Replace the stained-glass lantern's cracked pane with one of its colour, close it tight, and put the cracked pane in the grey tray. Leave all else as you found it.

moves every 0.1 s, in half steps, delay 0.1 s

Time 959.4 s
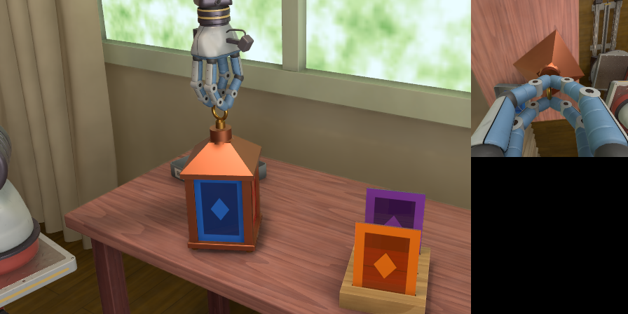C524 R487590520500600500428500430000t520496644i518505646m482505646r482494645e401498496

R498508501500544500500
R498508501501542502500
R500508503501526502500
hold
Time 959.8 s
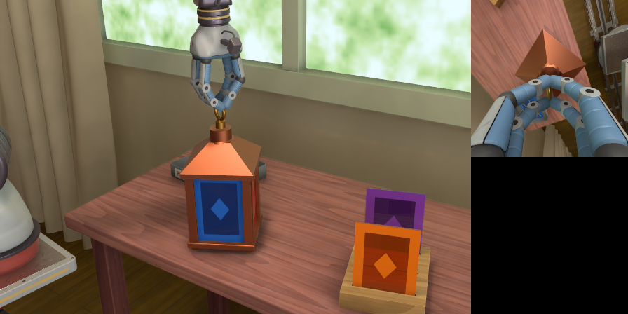C524 R487590520500600500411500455000t520496644i518505645m482505646r482494646e401498496

R498508501500502500500
hold
R498506501500496500500i500460467m500460467r500540468
R498494501500468503500t499519488i500468478m500468478r500531478
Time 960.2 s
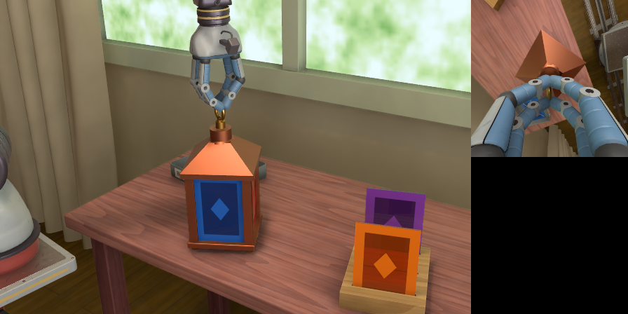C524 R487590520501600500410501456000t520496644i518505646m482505646r482494646e401498496

R498482501501438502500t499504497i500489493m500489493r500511493
R500484500500410500500t499492502i500506500m500506500r500495500
R500492500502394499500t499490503i500508501m500509501r500492501
R501504502500386500500
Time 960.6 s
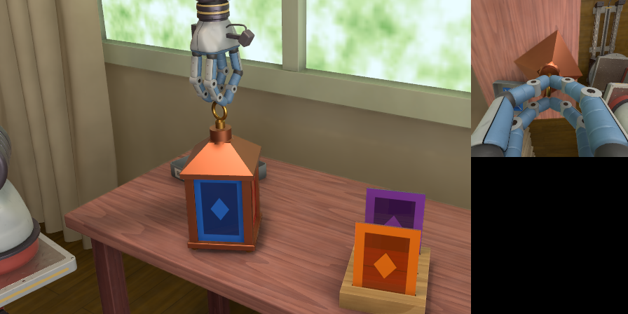C524 R487588520500600500443500418000t519492645i518507645m482506645r482493645e400498496

R500502500500384500500t500496501i500505501m500505501
R500500500500384500500
R500500500500384500500
R500500500500384500500
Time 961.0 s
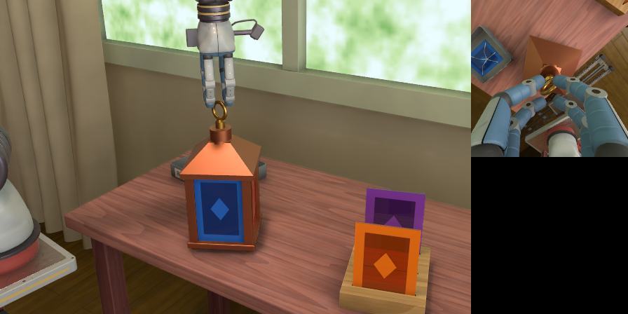C524 R487589520500600500524500403011t519487647i518513646m482513646r482487646e400498496

R500500500500386500500
R500500500502386499500
R500500500502384499500
R500500500500384500500
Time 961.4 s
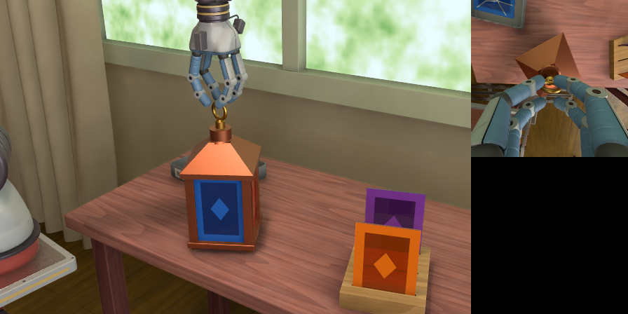C524 R487589520501600500589500453011t519486647i518514646m482513646r482487646e400498496

R500500500498384501500
R500500500500386500500
R500500500500394500500
R500500500500432500500
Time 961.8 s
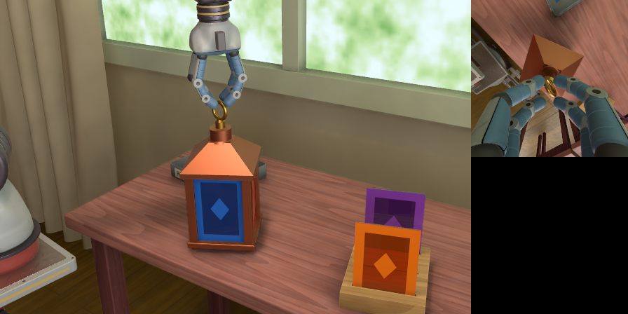C524 R487589520500600500594500535011t519486647i518514646m482513646r482487646e400498496

R500500500500474500500
hold
R500500500
Rt500502500i500499500m500499500r500501500
R503502500t500505500i500495500m500496500r500505500
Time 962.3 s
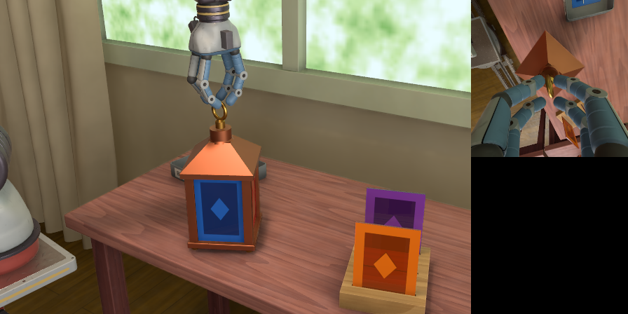C524 R487589520500600500585500553011t519486647i518514646m482513646r482487646e400498496

Rt500505500
R502506499500502500500t500505500i500495500m500496500r500505500
R500508500500506500500t500505500i500495500m500495500r500505500
R500512500500524500500t500505500i500495500r500505500
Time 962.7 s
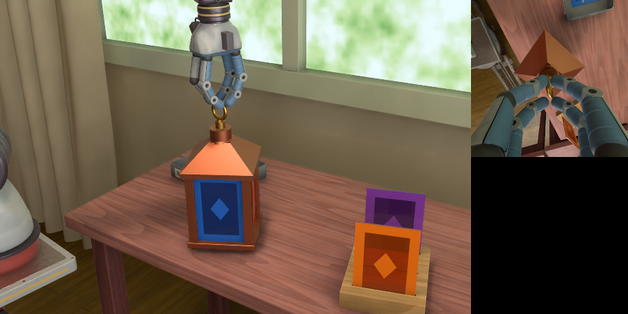C524 R488589520500600500585500552001t519492647i518509646m482509646r482491647e401498496

R500512500500542500500t500499500m500495500
R500512500500548500500t499505497i500492496m500493496r500509496
R501512502498544501500m500493496
R500512500500542503500r500508496
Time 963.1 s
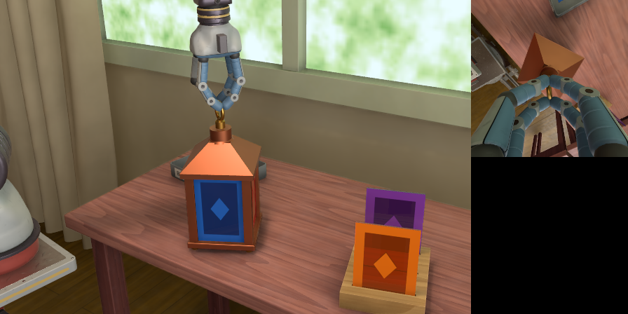C524 R488590520501600500596499527000t519494646i518505646m482506646r482494647e401498496

R500512500500542500500
R500510500500544500500
R501510502500544500500
R503510500500542500500
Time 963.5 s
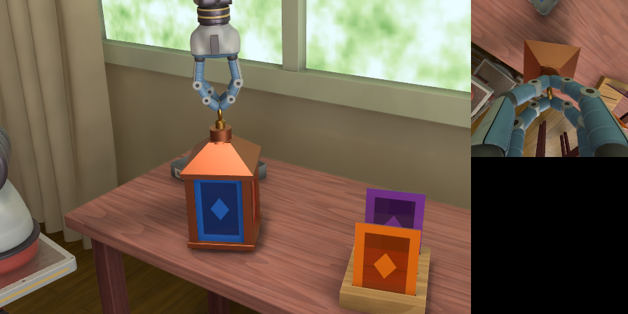C524 R487590520500600500600500496000t519495645i518506646m482507645r482495646e401498496

R502510499500542500500
R500510500498542501500
R501510502498544501500
R501510502500544500500
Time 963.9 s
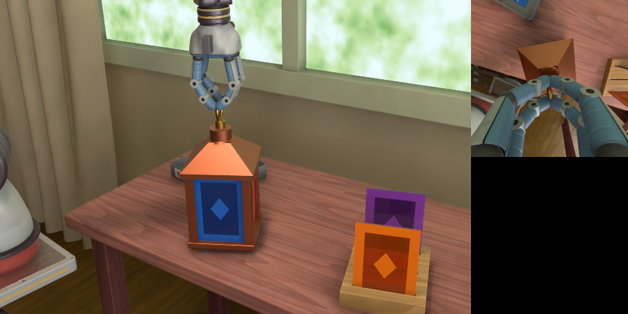C524 R487590520500600500594500466000t519495645i518506646m482507645r482494646e401498496

R502510499500542500500
R502510499500542500500
R501510502500542500500
R501510502500542500500
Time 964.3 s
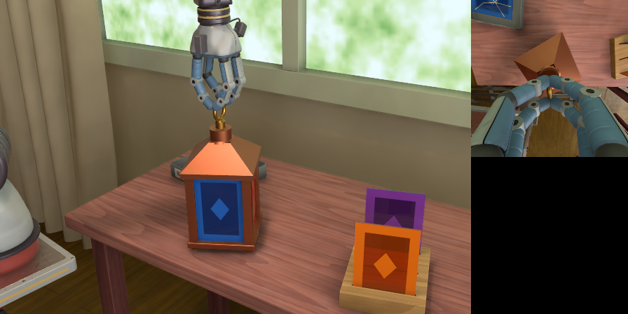C524 R488590520501600500579500439000t519495645i518506646m482507645r482494646e401498496

R500510500498542501500
R502510499498544501500
R502510499501542502500
R500510500501532502500
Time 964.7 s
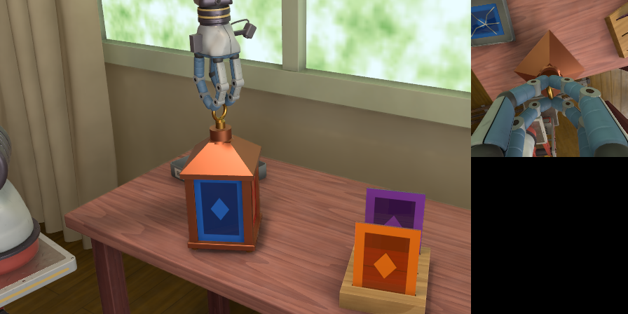C524 R488590520500600500557500418000t519493646i518505646m482509646r482496645e401498496

R500500500500496500500
hold
Rr500504498
Rt500506498
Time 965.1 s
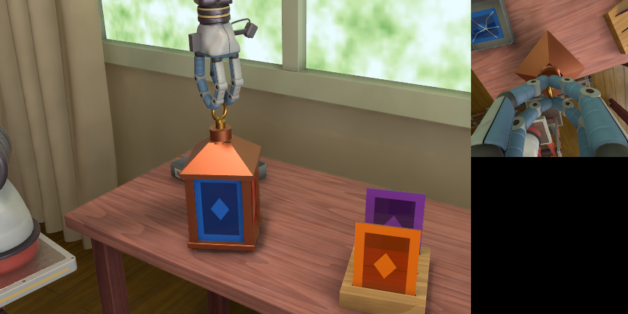C524 R488590520500600500556500417000t518493646i518505646m482509646r482497645e401498496

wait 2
R500506500
R500508500498502501500
R502510499498504501500
R502512499498506501500
R500512500500510500500
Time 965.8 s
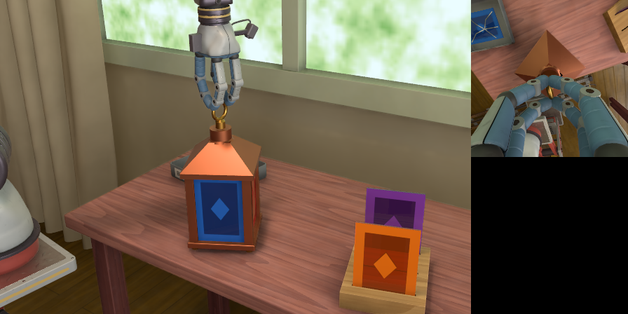C524 R488590520500600500554500416000t519493646i518505646m482509646r482497645e401498496

R500512500500514500500
R500512500500516500500
R500512500500516503500i500493497
Rt500508497i500492497m500489496r500505498
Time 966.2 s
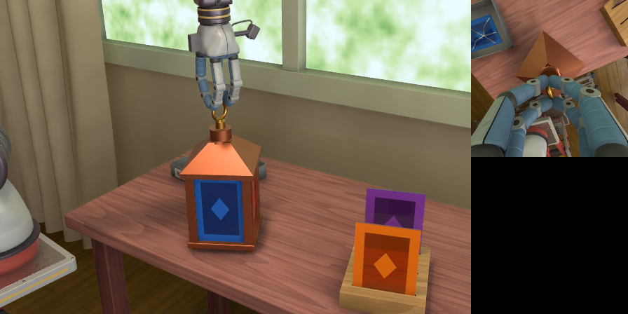C524 R488590520501600500546500411000t519493646i518505646m482510646r482498644e401498496

R500512500500506500500t500509496i500491496m500487495r500506497
Rt500510496i500490495m500485494r500507496
Rt499511495i500489494m500484493r500508495
Rt499512495i500488494m500483493r500510495
R500512500500504503500t499513494i500487493m500481492r500511494
